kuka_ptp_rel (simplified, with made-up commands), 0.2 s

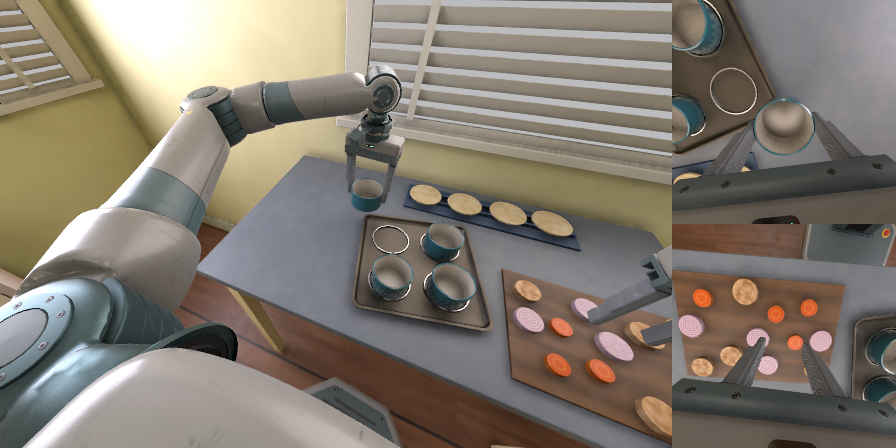R joints 128 62 -123 127 -76 81 -121, 461 -338 110, 0 0 -100, 0 100 0, 62. L joints 93 37 -83 101 93 -98 65, 608 180 100, 0 1 -100, 0 100 1, 91. Torso joints 638. Base. Camera 127 35 503, 61 31 -73, 45 -89 0

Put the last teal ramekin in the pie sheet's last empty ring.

R: PTP_REL {A1 -0.67, A2 0.03, A3 -0.35, A4 0.24, A5 -0.84, A6 -0.65, A7 0.24}
L: PTP_REL {A1 -1.35, A2 -3.48, A3 -0.30, A4 3.07, A5 -0.95, A6 0.97, A7 6.41}
L: GRIP(83.7)
SET_torso({t1 6.9})
